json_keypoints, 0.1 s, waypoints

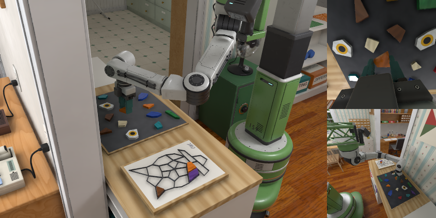R 773 -121 70, 0 0 -100, 10 -99 0, 41. Base. Camera 1259 919 818, -46 -70 -55, -84 54 3
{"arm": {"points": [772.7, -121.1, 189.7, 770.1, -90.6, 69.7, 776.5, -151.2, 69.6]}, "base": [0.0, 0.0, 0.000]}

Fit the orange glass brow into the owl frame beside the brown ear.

{"arm": {"points": [791.5, -43.2, 192.3, 803.5, -18.3, 72.3, 779.7, -68.1, 72.3]}, "base": [0.3, 0.0, 0.000]}
